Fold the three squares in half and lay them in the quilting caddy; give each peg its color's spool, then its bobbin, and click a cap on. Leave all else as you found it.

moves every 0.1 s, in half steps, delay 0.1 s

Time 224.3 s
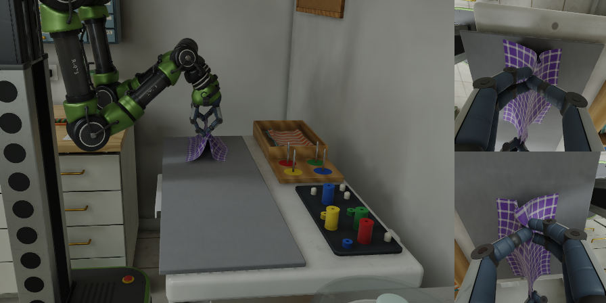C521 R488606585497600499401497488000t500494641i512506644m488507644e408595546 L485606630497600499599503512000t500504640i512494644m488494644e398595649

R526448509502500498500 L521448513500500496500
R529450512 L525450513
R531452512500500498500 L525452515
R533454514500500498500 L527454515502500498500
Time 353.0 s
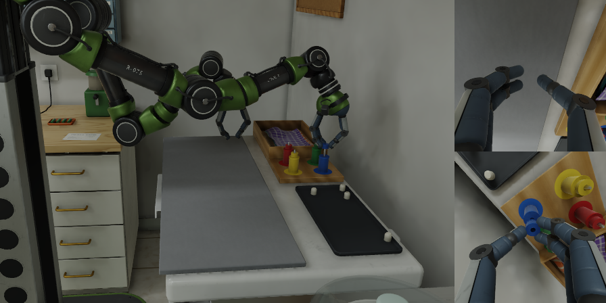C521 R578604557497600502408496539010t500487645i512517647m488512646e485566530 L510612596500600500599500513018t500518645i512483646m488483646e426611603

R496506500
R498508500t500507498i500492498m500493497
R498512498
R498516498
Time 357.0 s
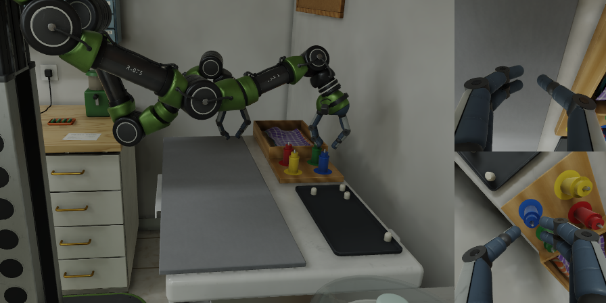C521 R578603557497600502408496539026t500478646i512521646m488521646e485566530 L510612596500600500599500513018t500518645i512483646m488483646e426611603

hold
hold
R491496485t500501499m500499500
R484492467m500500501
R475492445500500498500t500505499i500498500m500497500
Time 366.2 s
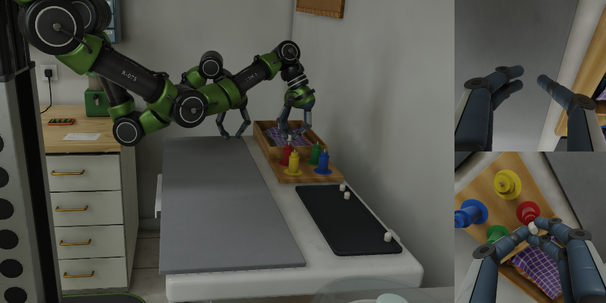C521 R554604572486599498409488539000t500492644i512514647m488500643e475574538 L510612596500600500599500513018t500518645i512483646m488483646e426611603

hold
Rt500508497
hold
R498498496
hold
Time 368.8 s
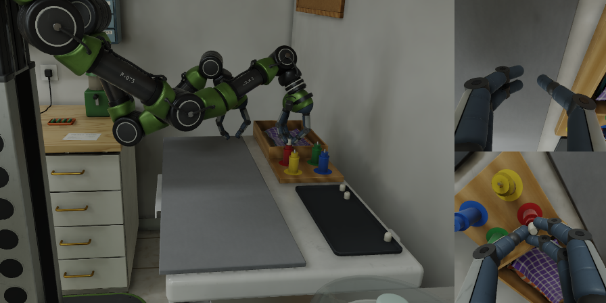C521 R554607572489599496409492540000t500491645i512513646m488499643e473577538 L509612597500600500599500513018t500518645i512483646m488483646e426610603

R496510500
R496510500t500515493
Rm500495498
hold
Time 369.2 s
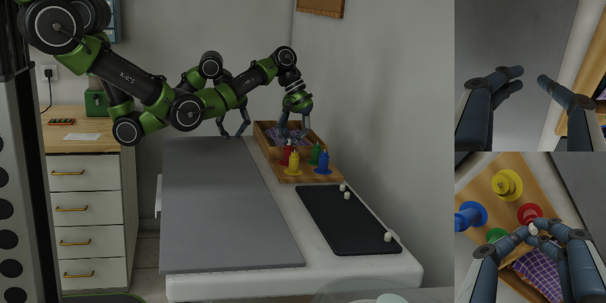C521 R554607572489599496409492540000t500492644i512513646m488498642e473577538 L509611596500600500599500513018t500518645i512483646m488483646e426610603

hold
R496510500
R496512500
R496514500
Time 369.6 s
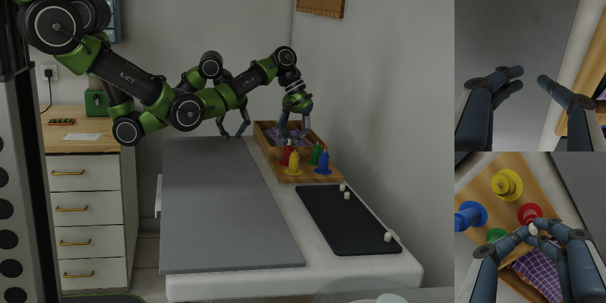C521 R554607572489599496409492540000t500492644i512513646m488497642e473577538 L509612596500600500599500513018t500518645i512483646m488483646e426610603

R496516498
R496518500
R496518500
hold
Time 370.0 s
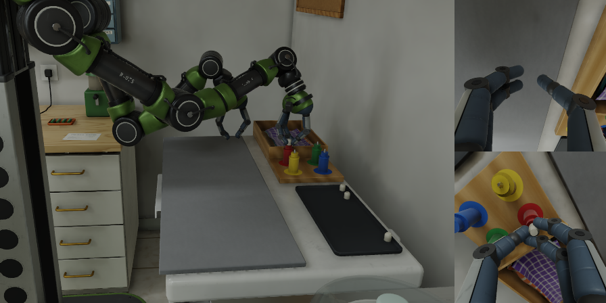C521 R554608572489599496409492540000t500492644i512512645m488496641e473577538 L509611596500600500599500513018t500518645i512483646m488483646e426610603

hold
R496510500t500512495i500481492m500499499
R496506500t500509497i500483493m500501500
R496502500t500507498i500485494m500502501
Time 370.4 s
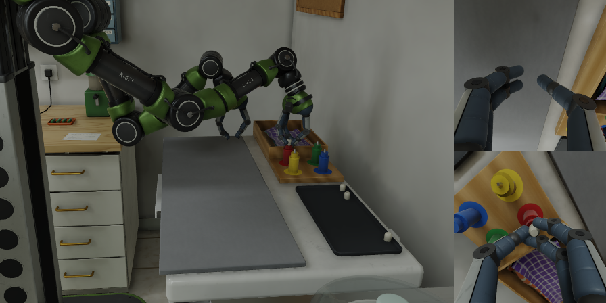C521 R554608572489599496409492540000t500492644i512512645m488496641e473577538 L509611596500600500599500513018t500518645i512483646m488483646e426610603

R496498500t500505498i500489496
R496498500t500502499i500496499m500500501
R496498500t500500499i500500499m500500499
R496498500t500499500i500501500m500501500
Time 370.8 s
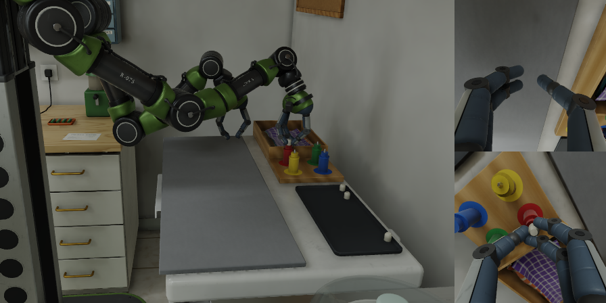C521 R554608572489599496409492540000t500491645i512513646m488496642e473577538 L510612596500600500599500513018t500518645i512483646m488483646e426611603

R496496500t500498500i500502500m500503500
R496490500500498498500t500496500i500503500m500505501
R496486500500498496500t500494500i500505500m500514503
R494482500502500492500t500494500i500506500m500517504
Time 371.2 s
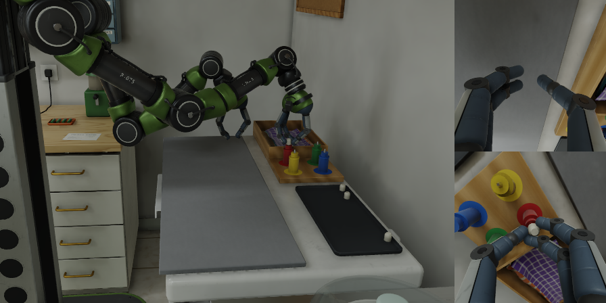C521 R554607572489599496408492539002t500488645i512516646m488498641e473577538 L510612597500600500599500513018t500518645i512483646m488483646e426611603

R494478500505500488500t500499501i500501501m500513505
R494478500505500486500i500497500m500508503
R494478500505500488500i500497501m500501503
R494484498503500490500t500504500i500495500m500498501
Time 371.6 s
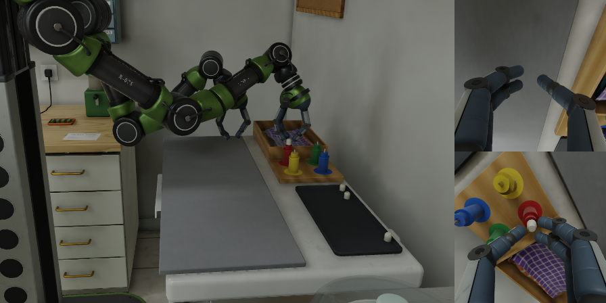C521 R553604572496600498408497539013t500485646i512518646m488513646e471579537 L509611596500600500599500513018t500518645i512483646m488483646e426610603

R496488498502500492500t500503500i500495500
Ri500495500
R496496500i500499500
Rt500504498i500498499m500496499
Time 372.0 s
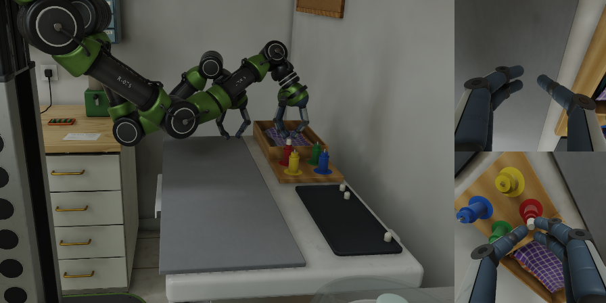C521 R553602572500600499408500539007t500488646i512513647m488511647e470581537 L510612596500600500599500513018t500518645i512483646m488483646e426610603

Rt500504500i500496500m500495500
Rt500505500i500495500m500495500
Rm500495500
Rt500503500i500495500m500497500
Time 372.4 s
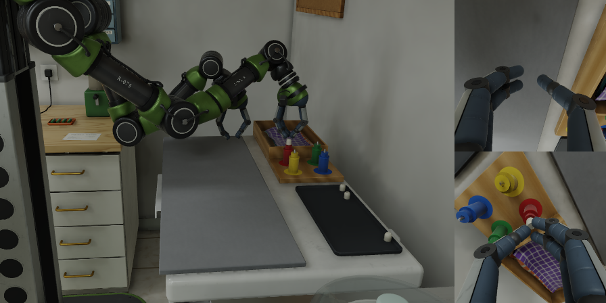C521 R553602572500600499408500539000t500492645i512510647m488507647e470582537 L510612596500600500599500513018t500518645i512483646m488483646e426610603

Rt500502500i500495500
Rt500503499i500498499m500498499
Rt500506498i500496498m500494498
Rt500509496i500495497m500492497
Rt500505498i500497499m500495498
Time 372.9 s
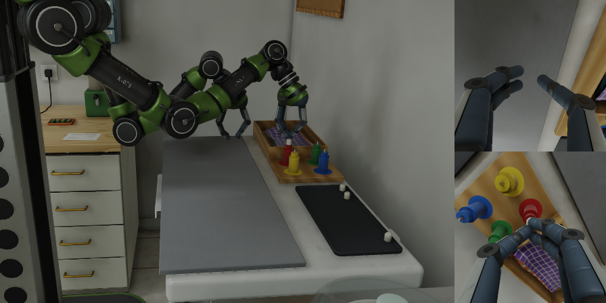C521 R553602572500600499408500539000t500496645i512506646m488504647e470582537 L510612596500600500599500513018t500518645i512483646m488483646e426610603

Rt500502499i500499500m500498499
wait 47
R496500498502500500500
R494502500
R492504500
R492504500
R494504500
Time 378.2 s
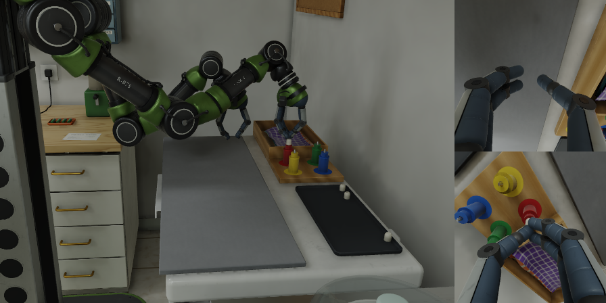C521 R552603572500600500408500539000t500496645i512506646m488504647e469582537 L510612596500600500599500513018t500518645i512483646m488483646e426610603

hold
R498504498t500503498i500498499m500496498
Rt500506497i500496498m500494497
Rt500507497i500495498m500493497
Rt500507497
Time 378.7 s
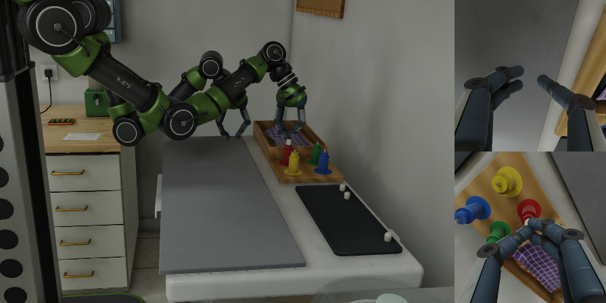C521 R552603572500600500408500539000t500496644i512505646m488504646e469582536 L510612596500600500599500513018t500518645i512483646m488483646e426610603

Rt500501500i500499500m500498499
Rt500501500i500501500
R496504500i500500499
R496506500t500505498i500497498m500496498
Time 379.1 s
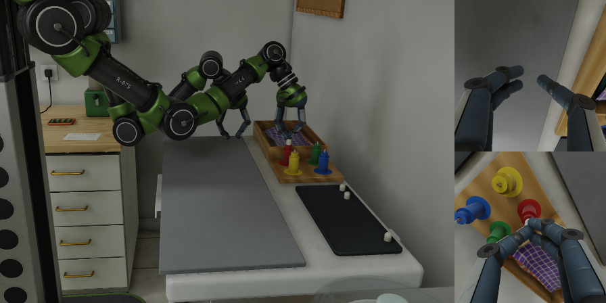C521 R552603572500600500408500539000t500496644i512505646m488504646e469582536 L509612596500600500599500513018t500518645i512483646m488483646e426610603

R496510500t500507497i500495498m500493497
R496512500
R496516500
R494518500m500495498
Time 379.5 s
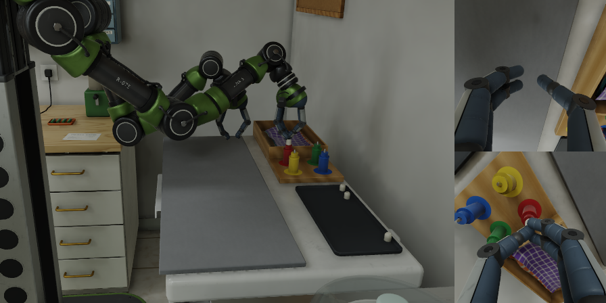C521 R552603572500600500408500539000t500497644i512505645m488503646e469583536 L509611596500600500599500513018t500518645i512483646m488483646e426610603

R494520500t500505498
R494522500t500505498
R494522500500500502500
Rt500504498
hold
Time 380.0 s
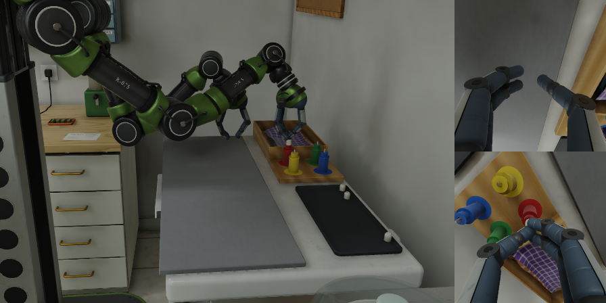C521 R552603572501600500408501539000t500498643i512505645m488503646e469583536 L509611596500600500599500513018t500518645i512483646m488483646e426610603

Rm500495498
Rm500496498
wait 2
R494522502
R494524502t500503499
R494526502
R492528502m500496498
R492530502
R492532502
Rt500504500
Rm500495498
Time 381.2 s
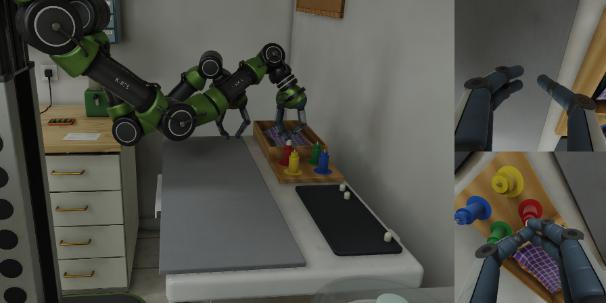C521 R552604572502600500408501539000t500498642i512504645m488503646e468583536 L509611596500600500599500513018t500518645i512483646m488483646e426610603

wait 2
R492526502t500503501i500497499m500496499
R492520502t500502501i500498499
R492512502 L500500500
R492506502t500501501i500499500m500497499
R494500502
R494496500
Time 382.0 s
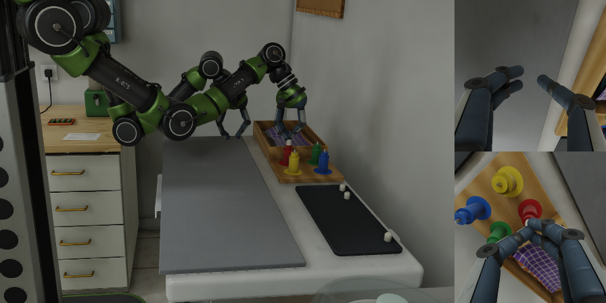C521 R552603572501600500408501539000t500497643i512505645m488504646e469583536 L510612596500600500599500513018t500518645i512483646m488483646e426611603

R496494500t500499501i500501500m500500499
Rt500496501i500503500m500503500
Rt500489502i500509501m500510501
R500496498t500493502i500504501m500506501
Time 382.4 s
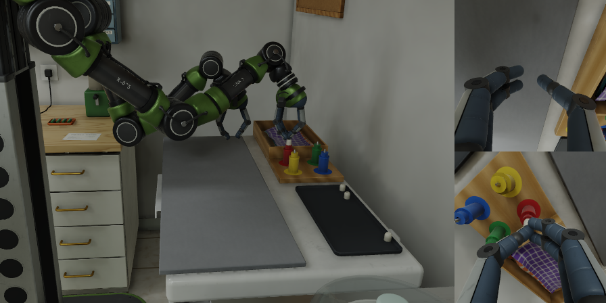C521 R552603572500600500408500539000t500496644i512506646m488505646e469583537 L510612597500600500599500513018t500518645i512483646m488483646e426611603

Rt500489501i500510501m500511501
R502500498m500507500
R500506498i500506500
R500510498
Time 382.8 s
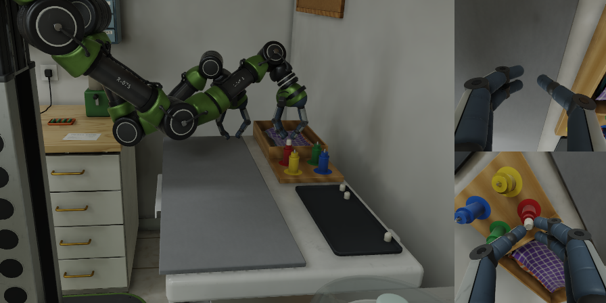C521 R552603572500600500408500539013t500484646i512515647m488515647e469582537 L509611596500600500599500513018t500518645i512483646m488483646e426611603

R498514498
R498516500m500501500
R498516500
R498514500
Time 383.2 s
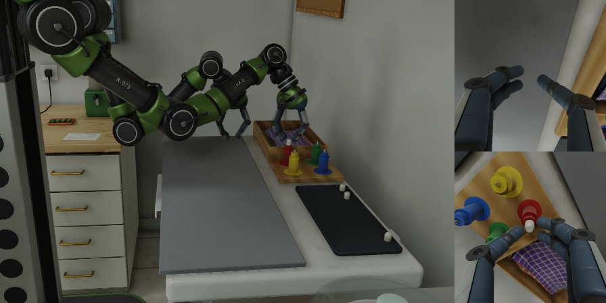C521 R552605572500600500408500539018t500482646i512518647m488517647e469583536 L510612596500600500599500513018t500518645i512483646m488483646e426610603

hold
R498504498
hold
Rt500506500i500495500m500494500
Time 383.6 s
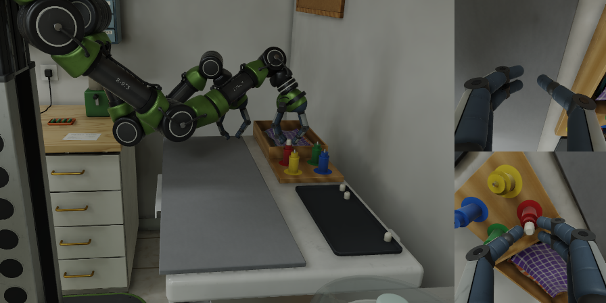C521 R552607572500600500408500539019t500482646i512518647m488517647e468583536 L510612596500600500599500513018t500518645i512483646m488483646e426611603

hold
Rt500506500i500495500
Rt500500499i500494500m500494500
R496500500i500494500m500494500
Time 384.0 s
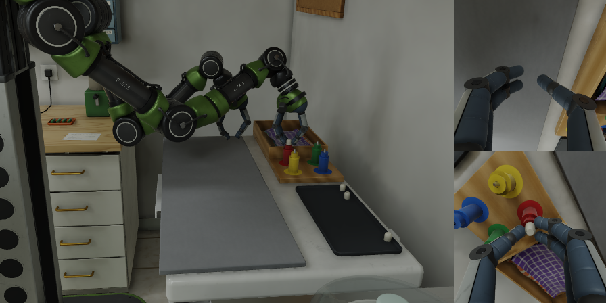C521 R552607572500600500408500539011t500485646i512513647m488513647e468583536 L510612596500600500599500513018t500518645i512483646m488483646e426611603

Ri500494500m500494500
Ri500494500m500494500
Rt500504499i500498499m500498499
Rt500506498
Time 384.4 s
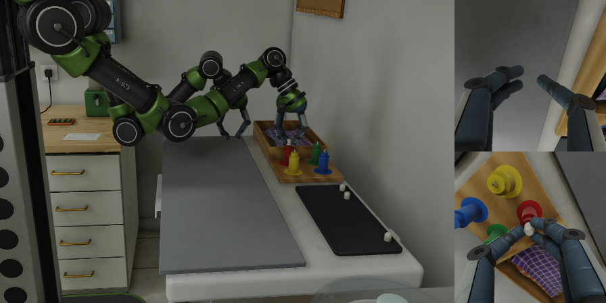C521 R552607572500600500408500539007t500483646i512508648m488506647e468584536 L509612596500600500599500513018t500518645i512483646m488483646e426611603

Rt500507498i500498498m500499498
Rt500506499
Rt500505499m500498499
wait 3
R496496500
R496494500
R498492500
hold
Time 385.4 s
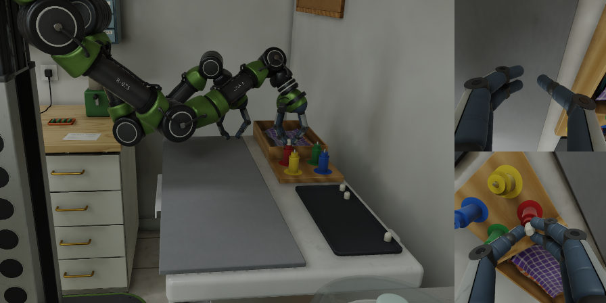C521 R552607572500600500408500539006t500485646i512509647m488506646e468584536 L510612596500600500599500513018t500518645i512483646m488483646e426611603

R498492500
R496492498
hold
hold
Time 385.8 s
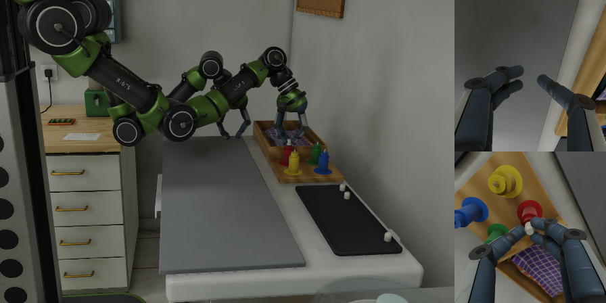C521 R552606572500600500408500539006t500485646i512509647m488506646e468583536 L510612596500600500599500513018t500518645i512483646m488483646e426611603

hold
Rt500503499i500498499m500499500
Rt500499500i500501500m500499500
Rt500498500i500502500m500502500
R498496500t500498500i500502500
hold
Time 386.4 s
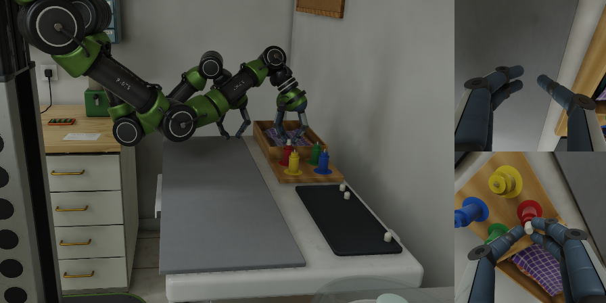C521 R552606572500600500408500539009t500483646i512510647m488507647e468583536 L509612596500600500599500513018t500518645i512483646m488483646e426611603

Ri500501500
Rt500498500i500503500m500503500
Rt500500499i500504500m500506500
Rt500502499m500506500
hold
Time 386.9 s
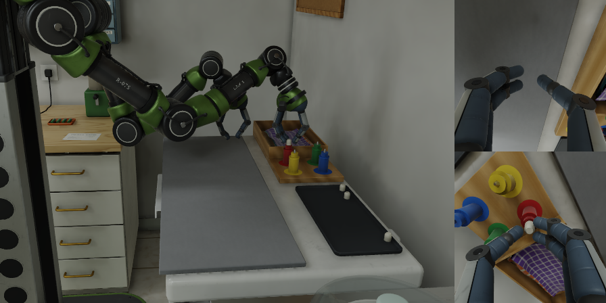C521 R552606572500600500408500539014t500482646i512513647m488511646e468583536 L510612596500600500599500513018t500518645i512483646m488483646e426611603

Rt500501500i500502500m500504500
hold
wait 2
R498494498
R498490498
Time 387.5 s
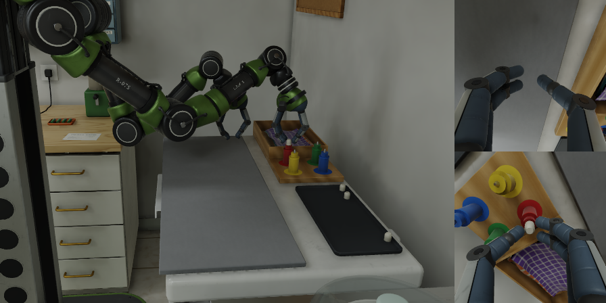C521 R552606572500600500408500539016t500483646i512516647m488516646e468583536 L510612596500600500599500513018t500518645i512483646m488483646e426611603

R498484498
R498478498
R498476500
R498476500
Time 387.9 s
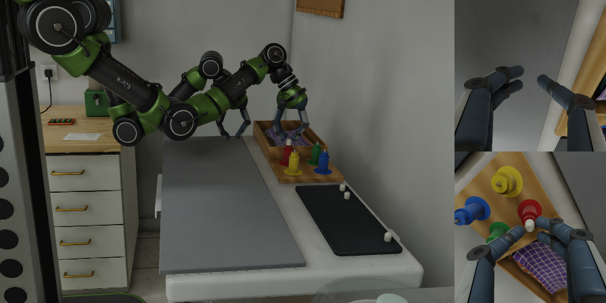C521 R552603572500600500408500539016t500483646i512516647m488516646e469583536 L510612596500600500599500513018t500518645i512483646m488483646e426611603

R498482500
hold
hold
hold
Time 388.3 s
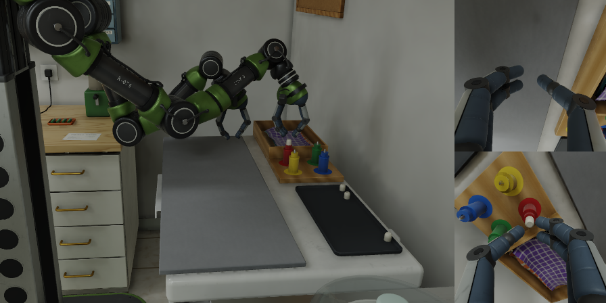C521 R552601572500600500408500539016t500483646i512516647m488516646e470581537 L510612596500600500599500513018t500518645i512483646m488483646e426611603

hold
R505496488500502500500
R513496479500504500500
R526494463500506500500
R535494454500508500500
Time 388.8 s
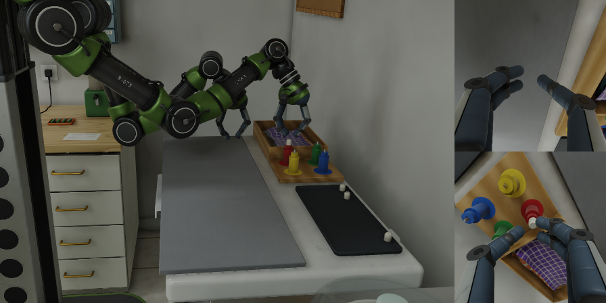C521 R554600570500600500408500540016t500483646i512516647m488516646e470581536 L509612596500600500599500513018t500518645i512483646m488483646e426611603

R545494442500508500500
R552496435500510500500
R560500427500512498500
R564504421500512498500m500499500
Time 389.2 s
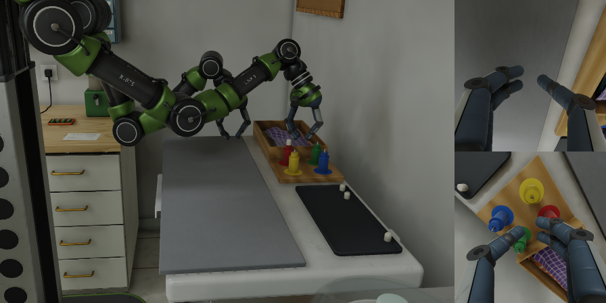C521 R561600561499600500411499545016t500483646i512516647m488516646e475579533 L510612596500600500599500513018t500518645i512483646m488483646e426611603

R567506417500514498500
R567508415500514500500
R562516419500514500500
R558524423500512500500
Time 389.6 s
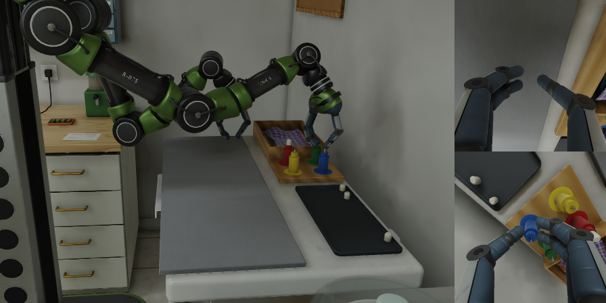C521 R573601548500600500414500552015t500483646i512516647m488515646e481574527 L510612596500600500599500513018t500518645i512483646m488483646e426611603

R554540433500512498500
R547552438500512498500
R537558452500512498500
R526558463500510498500
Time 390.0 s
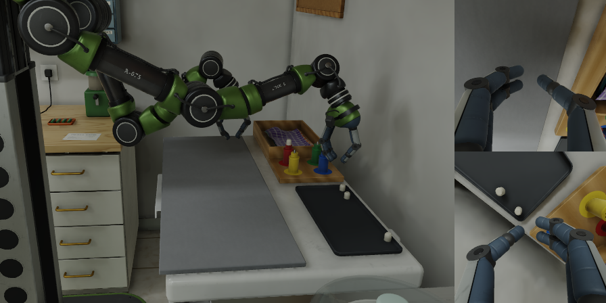C521 R583610536499600500419499558015t500483646i512516647m488515646e487568521 L510612596500600500599500513018t500518645i512483646m488483646e426611603

R515552477500508498500
R509544486
R502532494
R500522498500502500500
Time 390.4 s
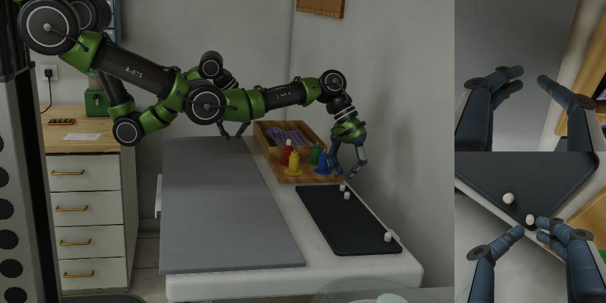C521 R586617533500600500421500561015t500483646i512516647m488515646e488567520 L510612596500600500599500513018t500518645i512483646m488483646e426611603

hold
hold
hold
hold
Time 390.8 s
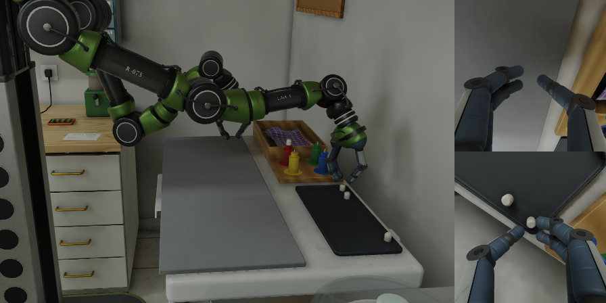C521 R586620532500600500421500562015t500483646i512516647m488515646e489566520 L510612596500600500599500513018t500518645i512483646m488483646e426611603

hold
hold
R496498500
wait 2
R496504500
R498510500498500498500
R498516500
R498518500
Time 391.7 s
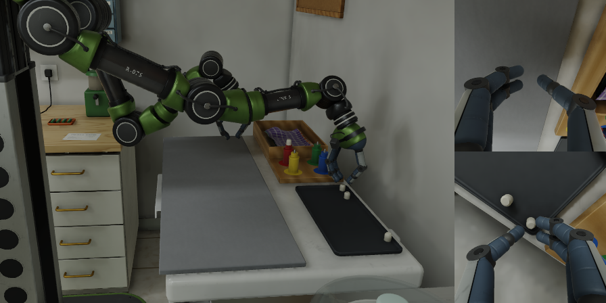C521 R586621533500600500421500562015t500483646i512516647m488515646e488566520 L510612596500600500599500513018t500518645i512483646m488483646e426611603

R496518500
R496516500
R496512500
R498508500
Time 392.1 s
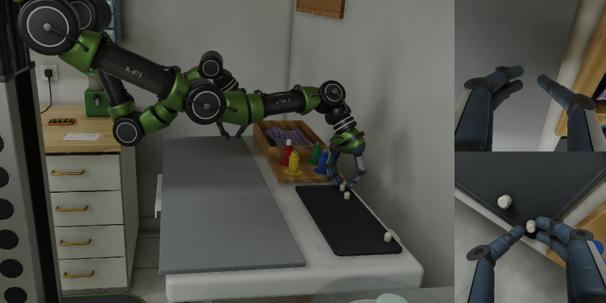C521 R586624533500600500421501562015t500483646i512516647m488515646e488566520 L510612596500600500599500513018t500518645i512483646m488483646e426611603

hold
hold
hold
Rt500504500i500495500m500496500
Rt500505500i500494500
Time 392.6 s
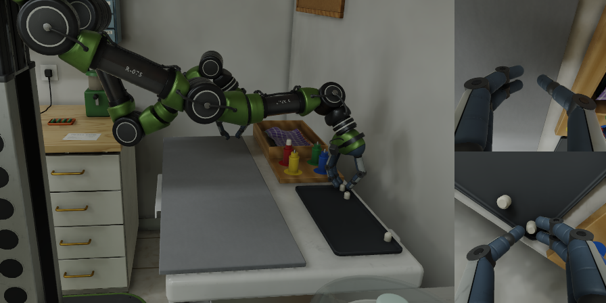C521 R586625533501600499421501562015t500483645i512516647m488515646e488566520 L509612596500600500599500513018t500518645i512483646m488483646e426611603

Rm500496500
Rt500505500i500494500m500495500
Rt500499500i500499499
Rt500499500m500495500
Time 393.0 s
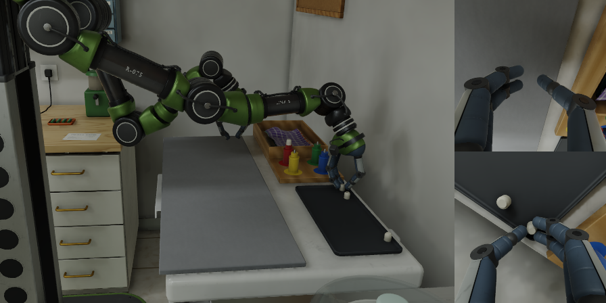C521 R586625533501600499421501562007t500487646i512511647m488511646e488566520 L510612596500600500599500513018t500518645i512483646m488483646e426611603

Rt500504498i500496498m500499499
Rt500507498i500495499m500499499
Rt500506498m500500499
Ri500496499m500499499
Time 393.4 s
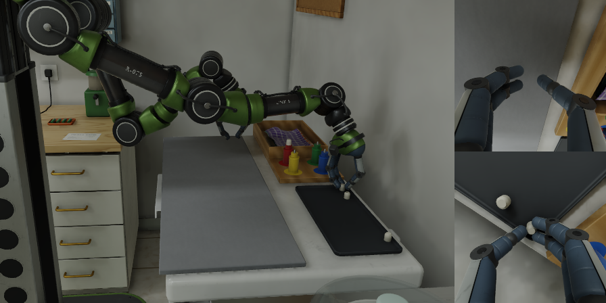C521 R586625533500600500421501562006t500488645i512511647m488510647e488566520 L510612596500600500599500513018t500518645i512483646m488483646e426611603

Rt500504499m500498499
hold
hold
R496496500
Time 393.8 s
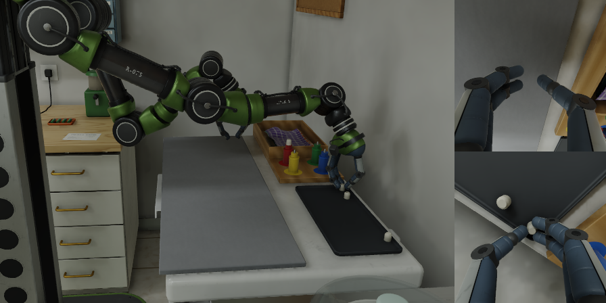C521 R586625533501600500421501562005t500488646i512511647m488510646e488566520 L510612596500600500599500513018t500518645i512483646m488483646e426611603

R496492500
R496488500
R496482500
R496480498i500495498m500497499
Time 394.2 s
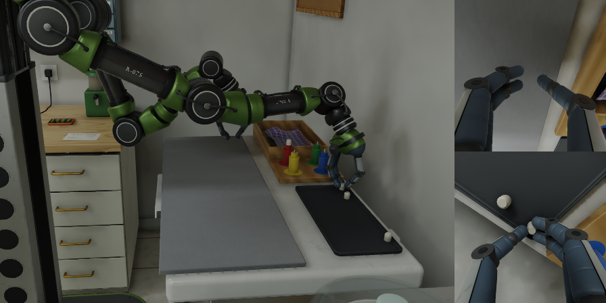C521 R586624533501600500421501562005t500488646i512511647m488510646e488566520 L510612596500600500599500513018t500518645i512483646m488483646e426611603

R496476498
R498478498
R498480500
R498486500
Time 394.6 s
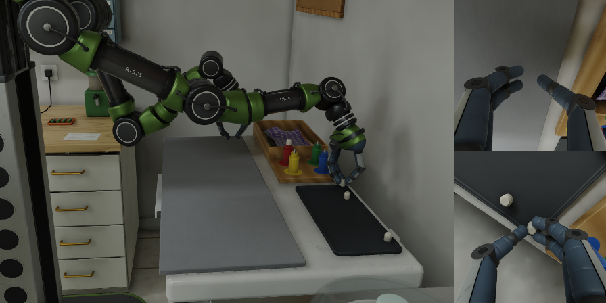C521 R586621533501600500421501562005t500488646i512511647m488510646e488566520 L510612596500600500599500513018t500518645i512483646m488483646e426611603

Rt500505498
hold
hold
R496486500500498500500
